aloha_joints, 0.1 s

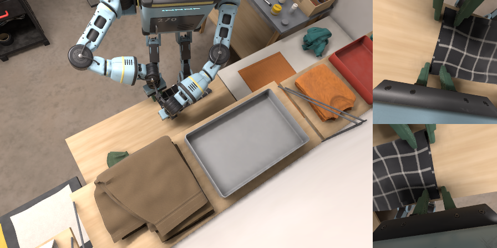R joints 99 42 -107 123 57 -68 67, 390 -140 775, 14 11 -98, 37 -93 -5, 31. L joints 98 -13 -98 43 94 -80 -102, 496 -98 775, -22 -4 -98, -38 93 4, 26. Torso joints 422. Base. Camera 994 -219 1988, -33 16 -93, 18 98 10
[1.714, -0.230, -1.708, 0.751, 1.633, -1.400, -1.777, 0.24, 1.733, 0.731, -1.859, 2.138, 0.992, -1.181, 1.171, 0.28, 0.422, 0.000, 0.000, 0.000]

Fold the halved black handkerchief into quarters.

[1.712, -0.240, -1.716, 0.728, 1.633, -1.428, -1.781, 0.15, 1.722, 0.729, -1.853, 2.133, 0.995, -1.160, 1.170, 0.14, 0.421, 0.000, 0.000, 0.000]
